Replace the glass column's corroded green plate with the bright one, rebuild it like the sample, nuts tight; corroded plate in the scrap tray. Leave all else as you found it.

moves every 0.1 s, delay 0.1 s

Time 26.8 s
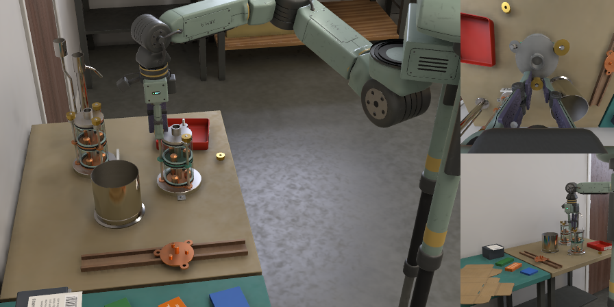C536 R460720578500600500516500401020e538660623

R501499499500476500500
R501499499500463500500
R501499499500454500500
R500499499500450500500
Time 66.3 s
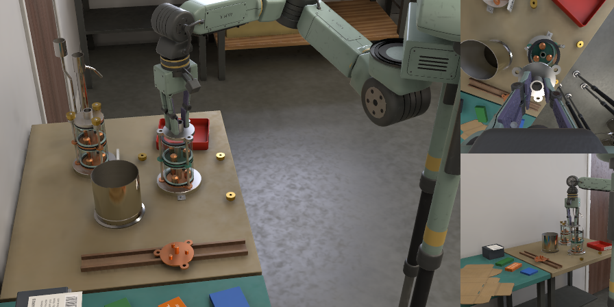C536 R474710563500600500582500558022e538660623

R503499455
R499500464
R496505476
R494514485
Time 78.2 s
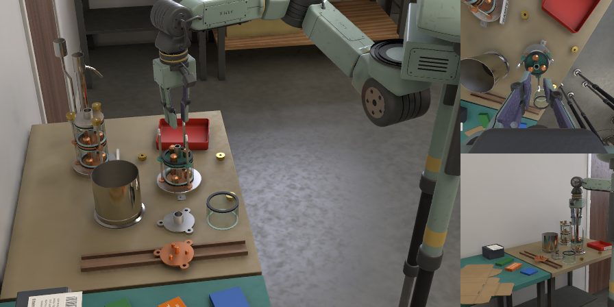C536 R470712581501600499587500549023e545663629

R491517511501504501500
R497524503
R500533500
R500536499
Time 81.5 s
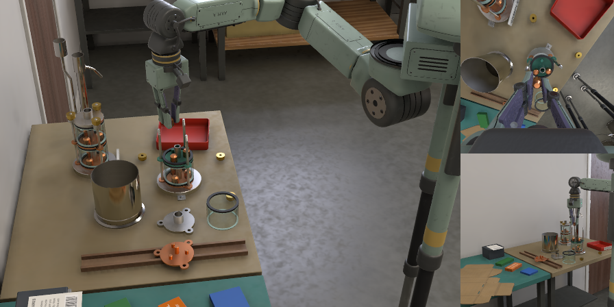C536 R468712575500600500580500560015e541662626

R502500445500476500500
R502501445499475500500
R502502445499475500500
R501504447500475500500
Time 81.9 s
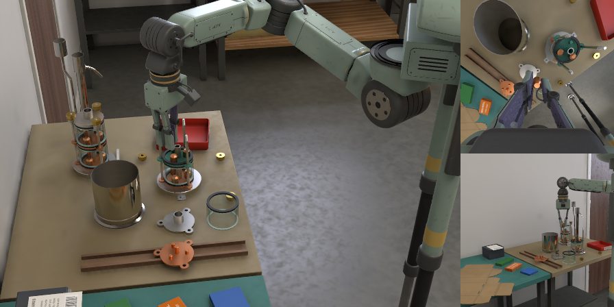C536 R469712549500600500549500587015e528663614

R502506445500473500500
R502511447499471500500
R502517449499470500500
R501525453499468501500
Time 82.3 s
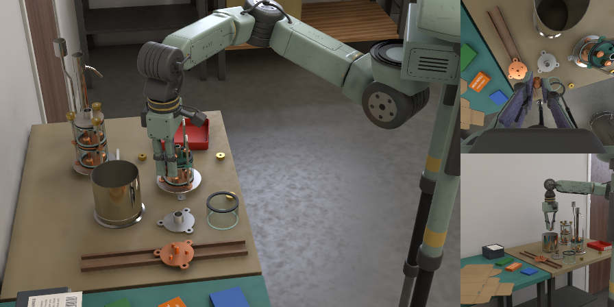C536 R471715528501600500515500599015e519664604

R501532457499467501500
R501540466500467500500
R501544475500469500500
R500541486499475501500
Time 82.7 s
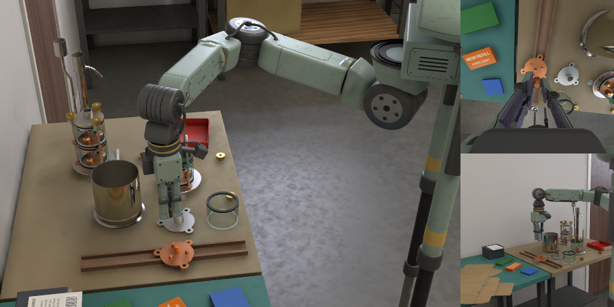C536 R472731508501600501461500592015e509675589

R500534494499482501500
R501524498500489500500
R501514499500495500500
R500506500
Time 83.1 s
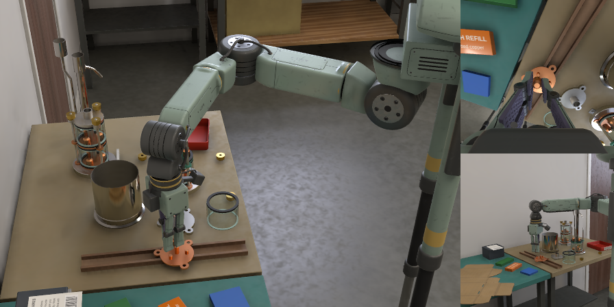C536 R472743506500600500440500580015e508681589

hold
hold
hold
R499503501
R499506501
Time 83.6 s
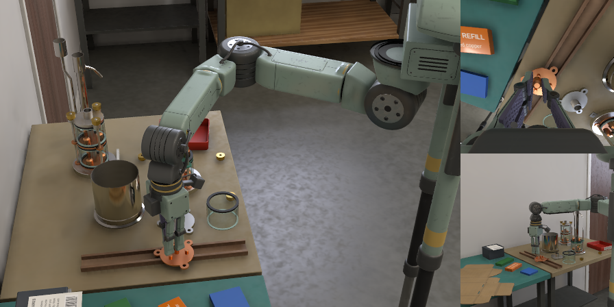C536 R472745506500600500440500580015e508681589

R499509501
R499509502
R500509501
R500508500
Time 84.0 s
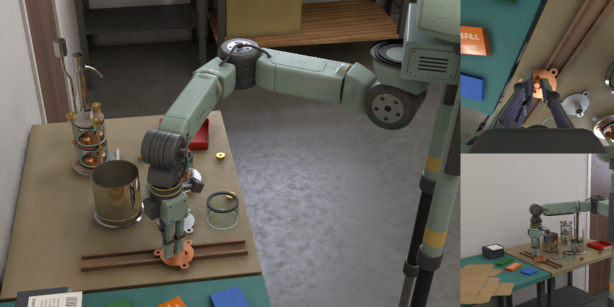C536 R472749506500600500440500580015e508683589

R500508500
R500507500
hold
R500501500
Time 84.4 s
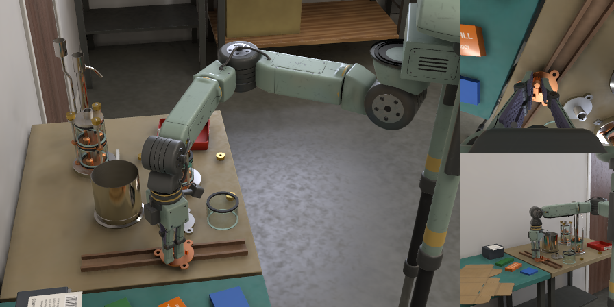C536 R472752506500600500440500580015e508685589

hold
hold
R500500500500500500510
R500500500500500500508
hold
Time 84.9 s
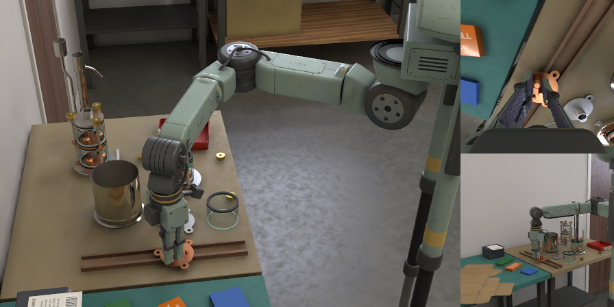C536 R472752506500600500440500580016e508685589

hold
R500497500
R500491500
R500486500500502500500
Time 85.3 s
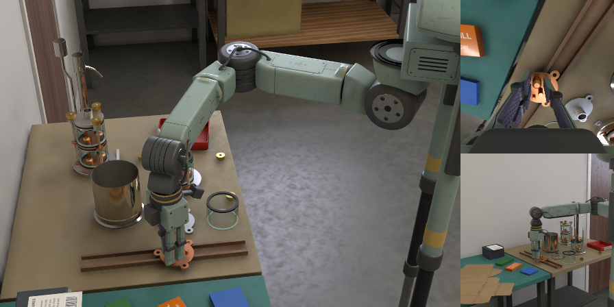C536 R472752506500600500440500580023e508685589

R500484500500506500500
R500480501500515500500
R500473503500526500500
R501468506500536500500
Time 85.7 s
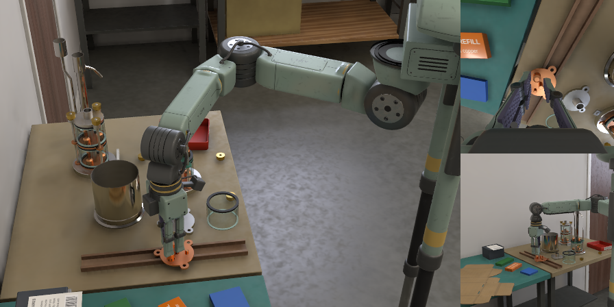C536 R472743507500600500454500589023e509679590

R501465510500544499500
R501465514500548499500e507483510
R501468518500548500500
R502473522500548500500
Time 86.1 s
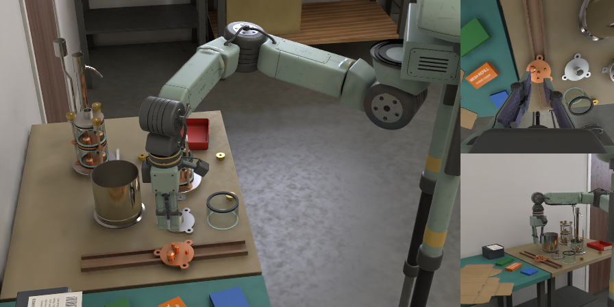C536 R472728511500600500518500598023e512671594

R502476525500548500500
R502479528500549499500
R502482531500549499500
R503485534500548499500
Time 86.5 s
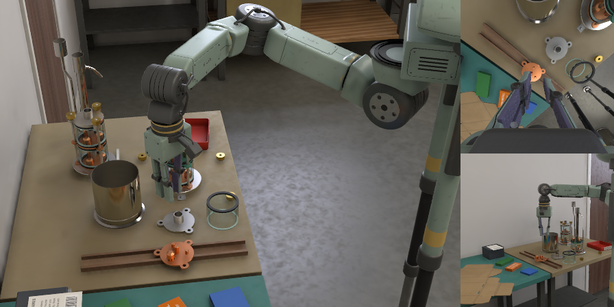C536 R472719521500600499573501569023e516665600

R504487537500549499500
R503490538501548500500
R503492541501549500500
R504495543500549499500
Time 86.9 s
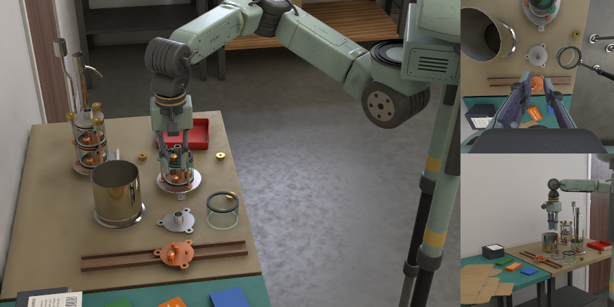C536 R473713537500600500600500503023e526658610

R504497546500549499500
R504498547500547500500e529495522
R504499549500549500500e528504523
R504500548500548500500e527504520
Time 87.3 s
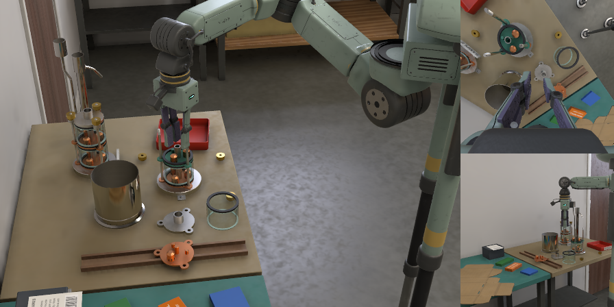C536 R475711559500600499570500429023e541655624

R504502546501546499500
R504504539501542499500
R502508528501535500500
R501514516500525500500
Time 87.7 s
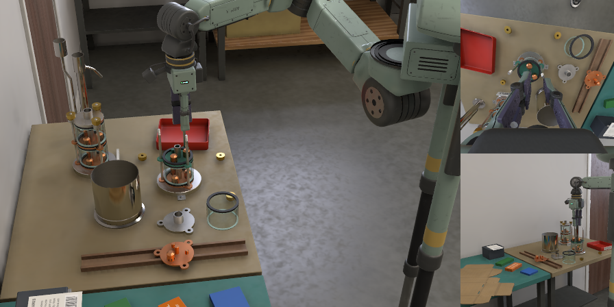C536 R476712576501600499519499402023e549654628

R501518506500512500500
R500524501500503500500
R500533499
R500536499
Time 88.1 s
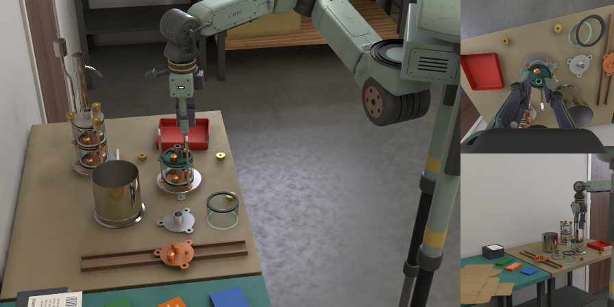C536 R476722580501600499495499400023e551657630

R500532499
R500525500
R500516500
R500509500501500501488
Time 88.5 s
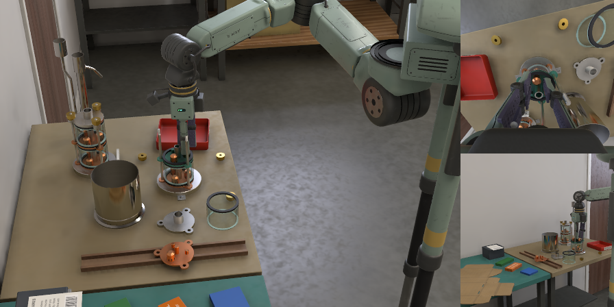C536 R476734580501600499495499400023e550662631

hold
R500500500500500500500
hold
R500500500500500500493
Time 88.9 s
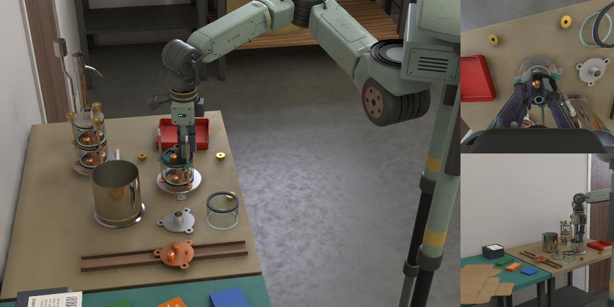C536 R476736580500600500495500400016e549663631

hold
hold
R500500500500500500504
hold
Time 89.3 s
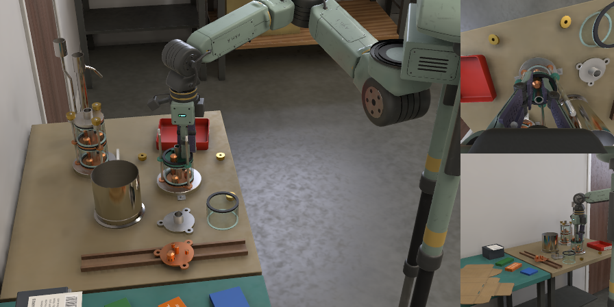C536 R476736580500600500496500400015e549663631

hold
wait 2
R500493500
R500485500
R500477501
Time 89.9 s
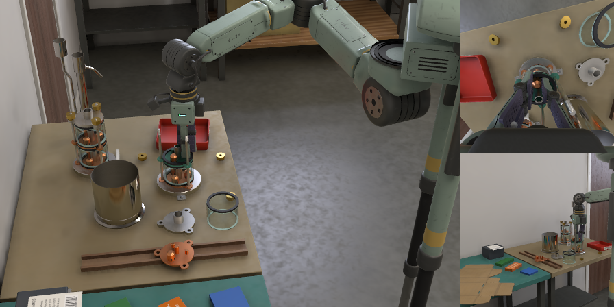C536 R476735580500600500496500400015e550662631

R500471501
R500468500
R500469499
R500473500
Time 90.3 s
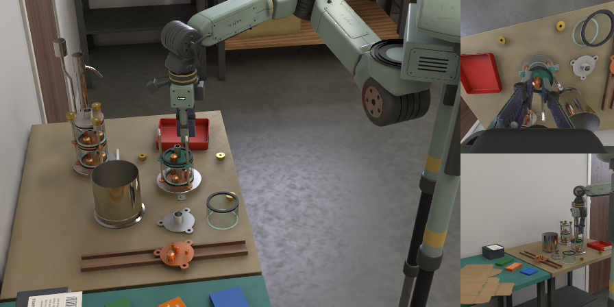C536 R476723580500600500495500400015e551656630

R500477498500501499500e498500499
R500484487500502499500e491509499
R500490475500503500500e486504494
R501495461500504500500
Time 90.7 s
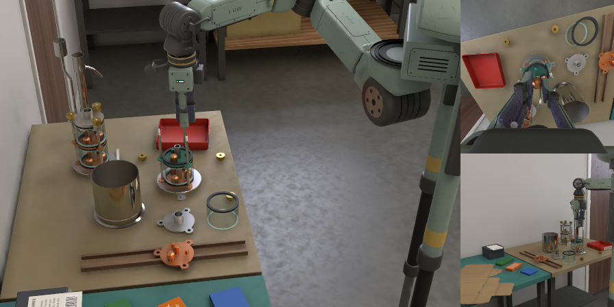C536 R476713576500600500494500400015e549655628

R502498449500505500500
R501500445500505500500
R501501444499506500500e468507480
R502504445499506500500e467512479
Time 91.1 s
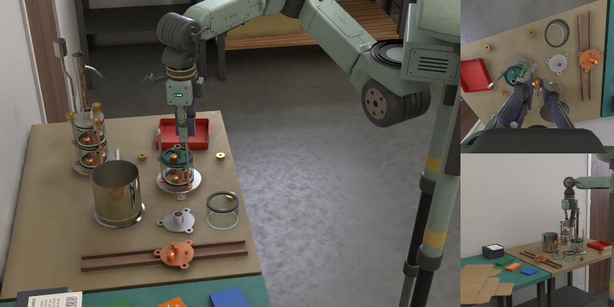C536 R477712555500600501486501401015e537654620

R502508444499506500500e468506474
R501512445500506500500e470500470
R501517447500507500500e471502469
R501525452499507501500
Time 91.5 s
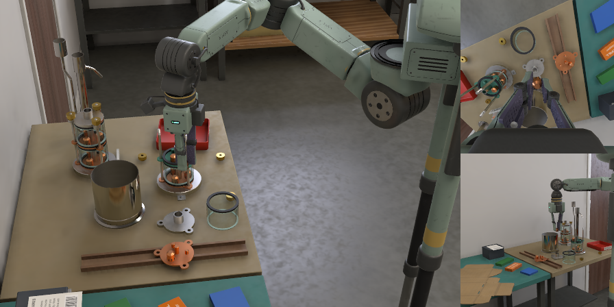C536 R478715534501600500478500402015e527655610

R501532457499507501500
R501541464499508500500
R501546474500507500500
R501546484500506501500
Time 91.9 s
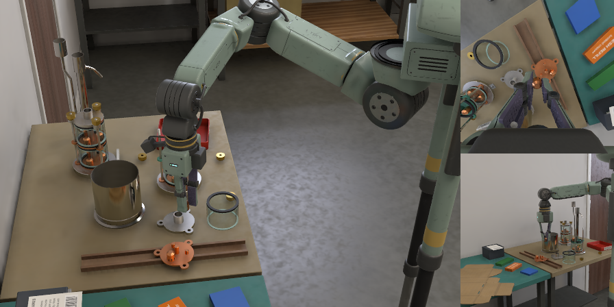C536 R480731514501600500466501406015e514661595

R500540492499505501500
R500528498
R500517500500501500500
R500507500
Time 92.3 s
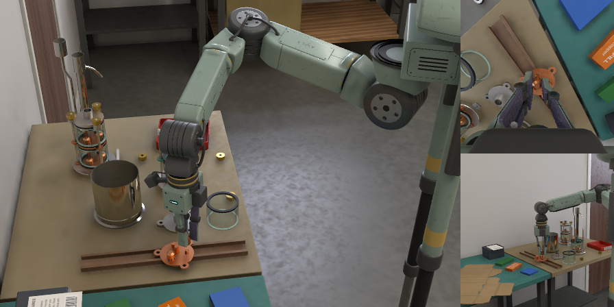C536 R480746510500600500461500408015e512667593

hold
hold
hold
R500502500
R500505500
